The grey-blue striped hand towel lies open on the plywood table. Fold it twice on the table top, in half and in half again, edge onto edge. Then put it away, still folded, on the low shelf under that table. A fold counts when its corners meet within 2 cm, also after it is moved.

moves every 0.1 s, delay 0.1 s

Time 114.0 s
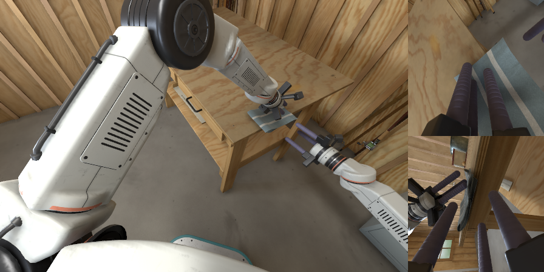C554 R594646365450514586578550537065e644617216 L587639391561571535513535407026e489530321

L496478502e512487482
L491474504e506485485
L484474506
L473474508
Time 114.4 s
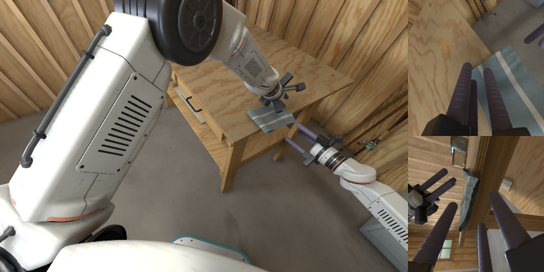C554 R594646365450514586578550537065e643617216 L584630393561571536513535407026e491524316

L464474509
L458473510
L456474511
L456475511
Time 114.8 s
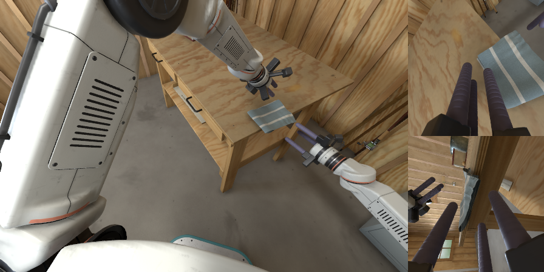C554 R594646365450514586578549537065e644617216 L569618397561571536513535407026e481514314

L460477510
L469483507
L480489504
L490495502500500500500
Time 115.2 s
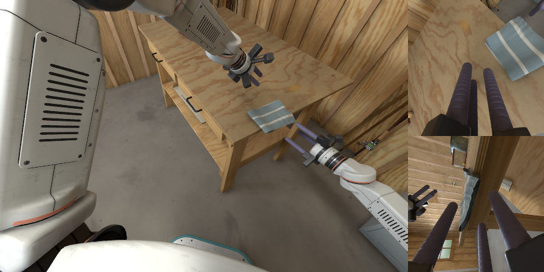C554 R594646365450514586578549537065e644617216 L554610401561571535513535407026e470507312

hold
L499499499
hold
R499499500 L498499499500500500504
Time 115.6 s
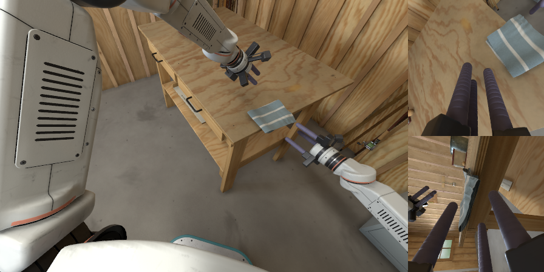C554 R594646365450514586578550537065e644617216 L552609401561571535513535407026e469507311

R497499503 L491499498
R494499507 L482498497500500500515
R491498512 L470498496
R489498516 L458498494500500500511
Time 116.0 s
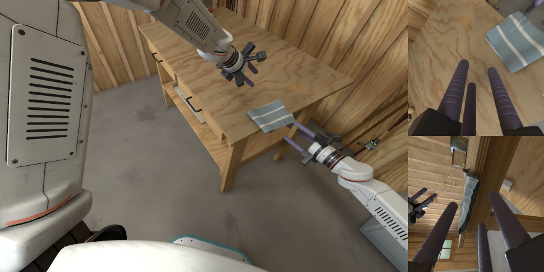C554 R593646368450514586578549537065e643617218 L547609401561571535513535407041e466505311

R488498517 L452498494
R489499516 L450498493500500500512
R491499513 L450498493e466494494
R493498511500500500496 L450498492500500500512e469495492
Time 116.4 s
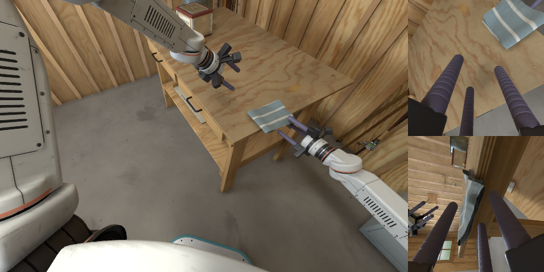C554 R588646375450514586578550538065e643619226 L527608398561571536513536408065e449502310

R494498509 L450498492
R495497506500500500485 L449498493499500500512
R497496503 L449498493
R499494502500500500483 L449498493500500500511
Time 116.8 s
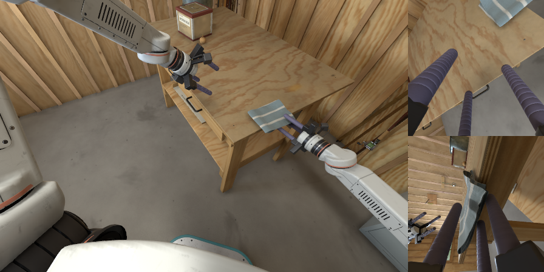C554 R586645379450514586578550538050e642619230 L505607395561570536513535407090e433499305

R499494500 L449498494
R499495499500500500490 L450498494500500501511
R499496499500500499490 L452498494499500501500
R500496499500500500490 L456498494499500500503e487498490
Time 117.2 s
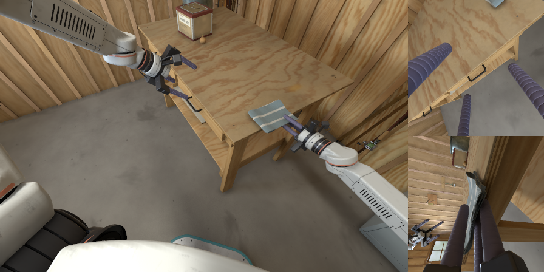C554 R586643380450514586578550538023e643618231 L483607392561570536513536408112e420498299

R500496499500500500490 L467498495
R499497499500500500493 L479499497
R500495499500500500493 L490499499
R500492499500500500495 L497499499
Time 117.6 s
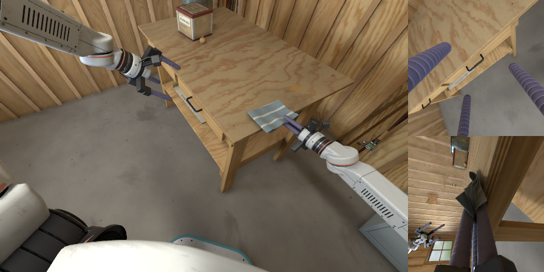C554 R586642379450514586578550538011e644617231 L470606391562570536513535407116e414498295

R500487500500500500495
R500482499500500500495
R500478499
R501477498 L499499499
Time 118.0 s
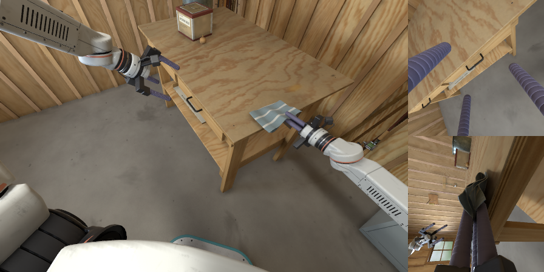C554 R586636379450514586578550537010e646613232 L470606391561571535513535407116e414497295

R504475496
R506472493
R509472492
R509473491
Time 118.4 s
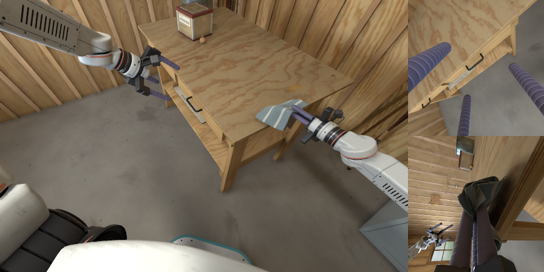C554 R588625378450514586578550537010e649604231 L470606391561571535513535407116e414497294

R507479493
R504486495
R502492498
hold
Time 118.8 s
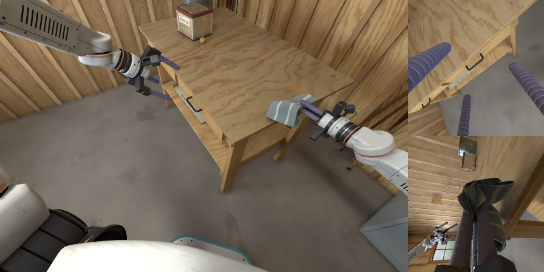C554 R591617375450514586578550537010e652597227 L470606391561571535513535407116e414497295

hold
hold
hold
hold
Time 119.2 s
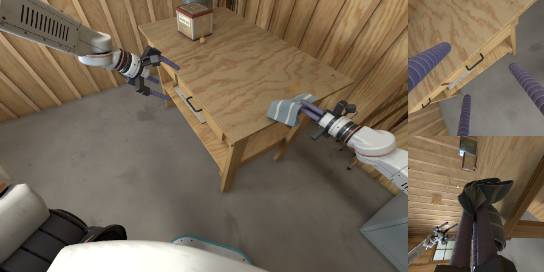C554 R592617375450514586578550538010e652596227 L470606391561571535513535407116e414497295

R500499499
L500499500
hold
R500499499
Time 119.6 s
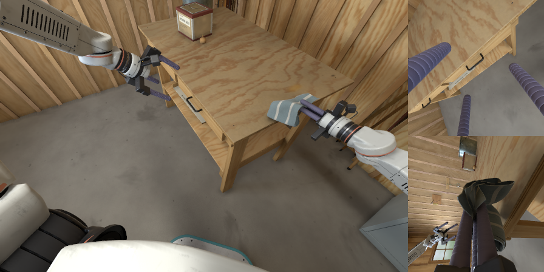C554 R592617375450514585578550538010e652597227 L470606391561571535513535407116e414497295

hold
hold
hold
hold
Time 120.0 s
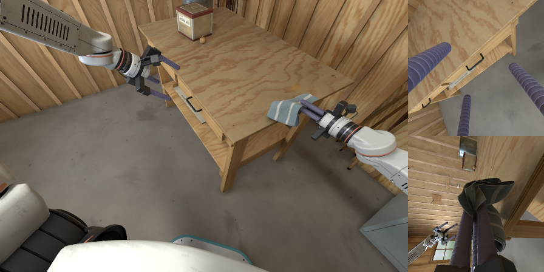C554 R592617375450514585578550538010e652597227 L470606391561571535513535407116e414497295

R503501492499500499500
R508503484
R513506475498500499500
R517511469496500498500e503484473
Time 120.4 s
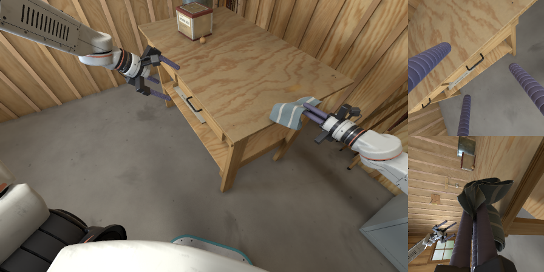C554 R594618371450516585579549537010e652595224 L470606391561571535513535407116e414497295

R516520473496500498500e501489479
R513530481497500498500e499500487
R509538491498500498500
R506540499498500499500
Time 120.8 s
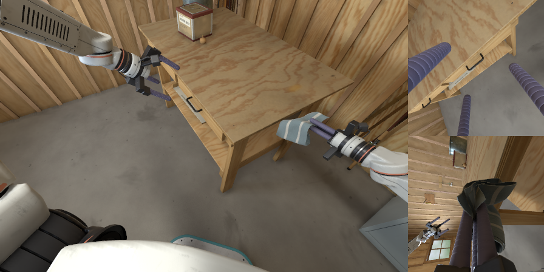C554 R601629361451522585581549534010e653591214 L470606391561571535513535407116e414498295

R503532501
R501520500499500499500
R500510499 L499499498
hold
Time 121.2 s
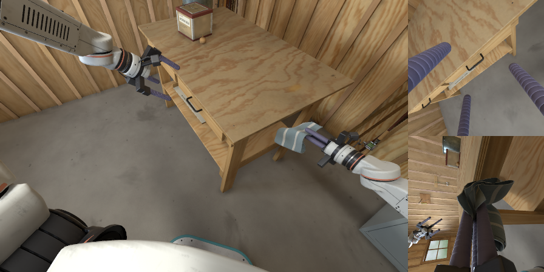C554 R602642361451524584581549533010e651599215 L470606391561571535513535407116e414498295

hold
hold
R500499499 L499500499
R500502499e500504501 L499502499e501504502
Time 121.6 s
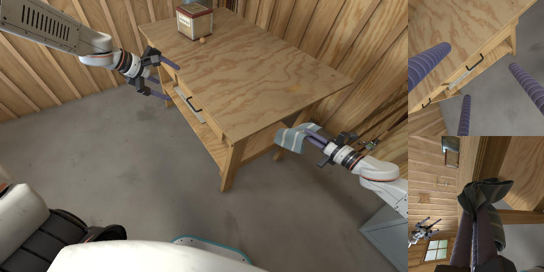C554 R602642361451524584581548533010e651599215 L470606391561571535513535407116e414498295

R499506499e500508501 L499506499e502508502
R499510499e500512501 L500510500e502512502
R500513499e500515501 L500514500e501516502
R500517499e500518501 L499517499e501519502
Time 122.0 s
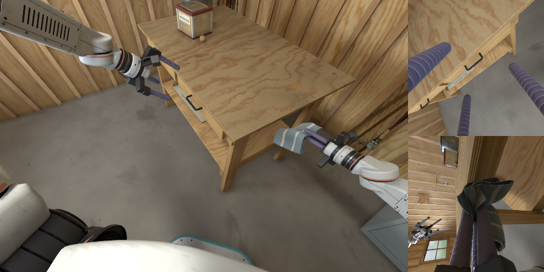C554 R602642361451524584581548533010e651598215 L470607391561571535513535407116e414497295

R499520499e500521501 L499520499e500521503
R499523499e499524501 L499523499e499523504
R500523499e499524501 L499524499e499524504
R500521499e500522501 L500522499e500523503
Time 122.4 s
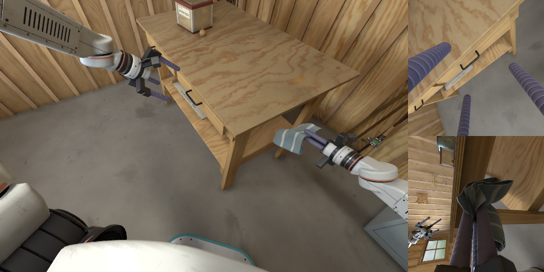C554 R602644361451524584581549533010e651599215 L470608391561571535513535407116e414497296

R500521499e500522501 L500521499e500522503
R500520499e500521501 L499520499e501521502
R499520499e500521501 L499519499e501521502
R499518499e500520501 L499518499e501520501
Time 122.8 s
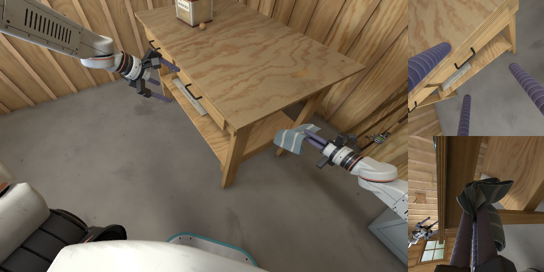C554 R603644362451524584581549533010e651599215 L470608391561571535513535407116e414497296

R499518499e500520501 L499518499e501521502
R500519499e500520501 L499518499e501521502
R500518499e500519501 L500518500e502520502
R499519499e500520501 L500519500e501521503
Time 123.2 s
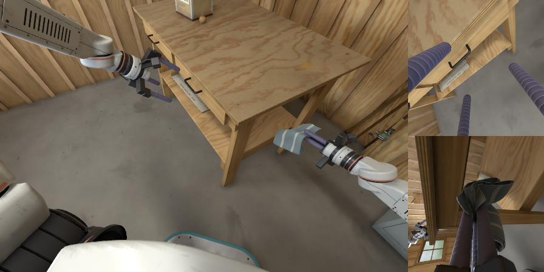C554 R603644362451524584581549533010e651599215 L470608391561571535513535407116e414497296

R499519499e500520501 L499520499e501521502
R500518499e500520501 L499519499e501521501
R500519499e500521501 L500519499e501521502
R500519499e500521501 L500519499e501521502
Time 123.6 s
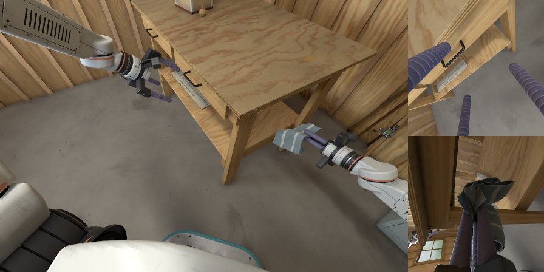C554 R603644361451524584581549533010e651599215 L470608391561571535513535407116e414497296

R500520499e500521501 L499520499e501521502
R499519499e500520501 L499519499e501521502
R499518499e500520501 L499518499e501520501
R500518499e500520501 L500518500e501521502
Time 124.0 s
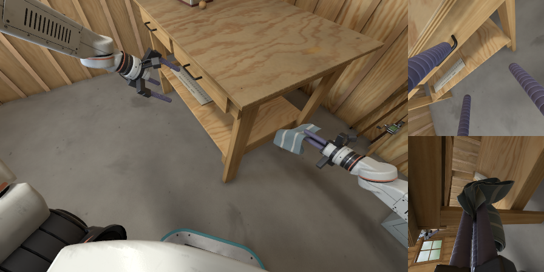C554 R602644361451524584581549533010e651599215 L470608391561571535513535407116e414497296

R500519499e500521501 L500520500e501521502
R500520499e500521501 L499520499e501521502
R499519499e500521501 L499519499e501521502
R499518499e500520501 L499518499e501521501
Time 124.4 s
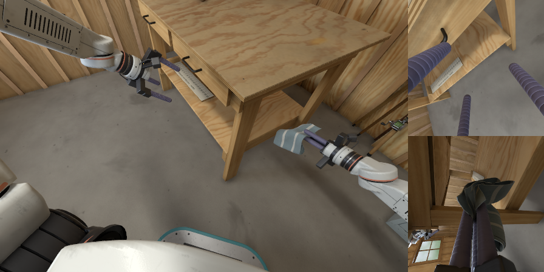C554 R603644361451524584581549533010e651599215 L470608391561571535513535407116e414497296

R500520500e500521502 L500520499e500522502
R500520500e500521501 L500521499e500522502
R500520499e500521501 L499520500e501522502
R499520499e500521501 L499520500e501521502
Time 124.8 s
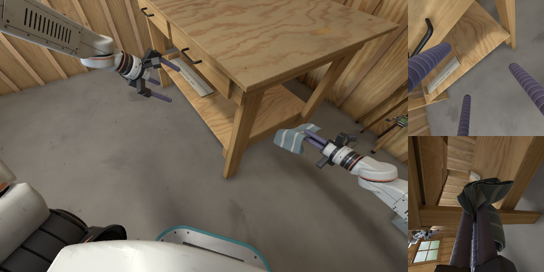C554 R602644362451524584581549533010e651599215 L470608391561571535513535407116e414497296

R499518499e500521501 L500519499e501520502
R500517499e500519501 L500517499e502519501
R500514499e501517501 L499514499e503518499
R500511499e501514501 L499511500e503516498
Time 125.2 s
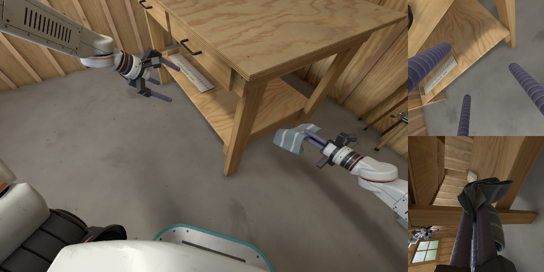C554 R602643361451524584581549533010e651599215 L470608391561571535513535407116e414497296

R500507499e501509501 L500507500e502511500
Re500504501
R499500500 L499501499
hold
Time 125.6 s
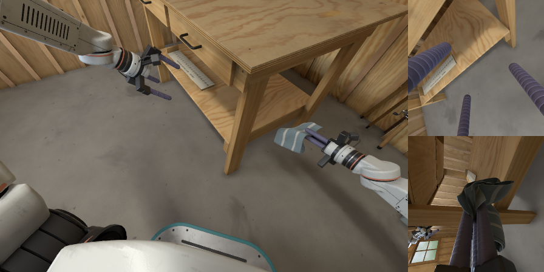C554 R603642361451524584581548533010e651599215 L470606391561571536513535407116e415497295

hold
hold
R500499499
hold
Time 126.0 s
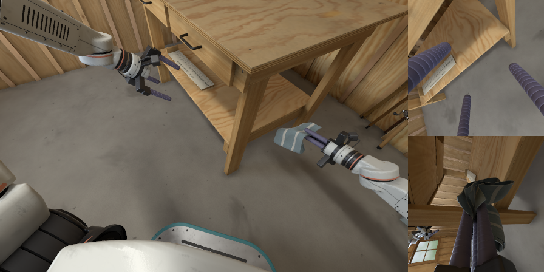C554 R602642362451524584581549533010e651599215 L470606391561571535513535407116e414498295

R499500501
R496501506
R492503513
R486507524499500499500e496515525
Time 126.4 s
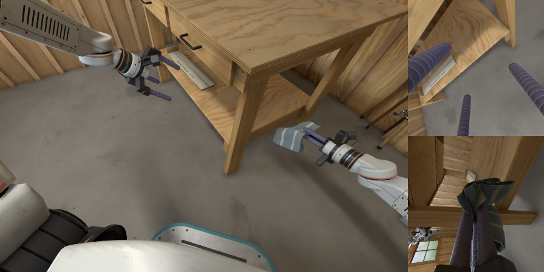C554 R601643364451524584581549533010e651600217 L470606391561571535513535407116e414498295

R480509533e493521534
R478510537e491520539
R477510539499501499500e490514543
R476508539498501499500e490505546
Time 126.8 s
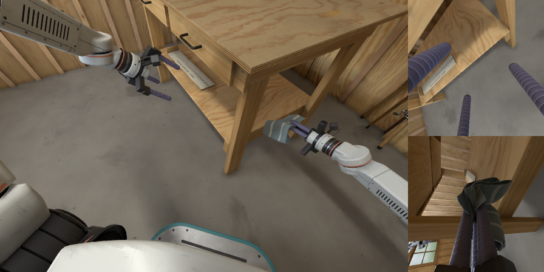C554 R593647379451525584581548533010e648608230 L470606391561571535513535407116e415497295

R476506539e490498547
R476504539499500499500e488496548
R475503539498500499500e486495547
R475503539498501499500e483494546
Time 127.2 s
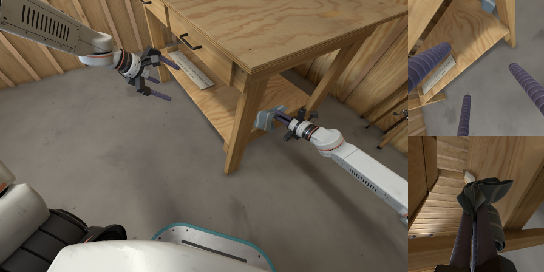C554 R582650396451527583581549532010e643610250 L470606391561571535513535407116e414497295

R475503540e479495545
R475503540499501499500
R475504539
R476504539499500499500
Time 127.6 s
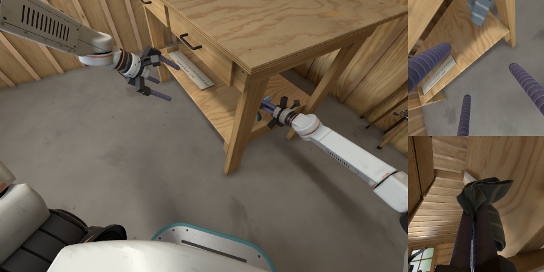C554 R570651414452529583582548531010e634609269 L470607391561571535513535407116e414498295

R476504538498500499500
R477505536498501499500
R480507532
R484511526499501498500
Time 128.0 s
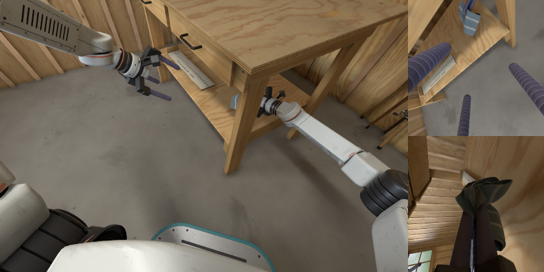C554 R559654431452531582582548531010e619610285 L470607391561571535513535407116e415497295

R489515521498501498500
R494516514497501499500
R499517508497500499500
R505516502497500498500
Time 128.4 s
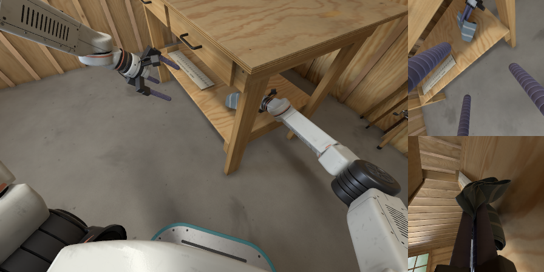C554 R555660440453534581583547529010e605613294 L470607391561571535513535407116e415497295

R510516496497501498500
R514514494497501498500
R515515493497500498500
R515514492497499498500
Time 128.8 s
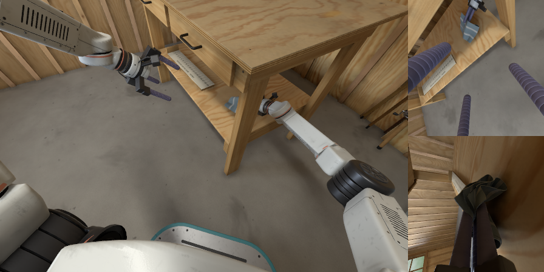C554 R560668439454539580585546526010e603614295 L470607391561571535513535407116e414497295

R515514492497500499500
R514513493497500499500
R512512493497500498500
R511510493
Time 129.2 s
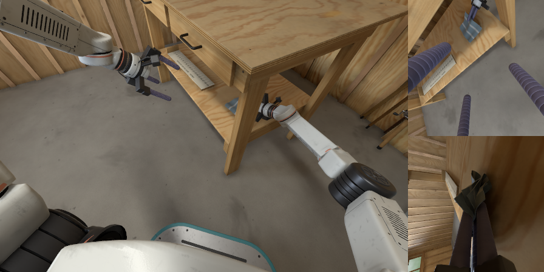C554 R566674436455544578586545525010e604616293 L470607391561571535513535407116e414497295

R510508494498500499500
R509507495
R508506496499500499500
R506505496499500499500
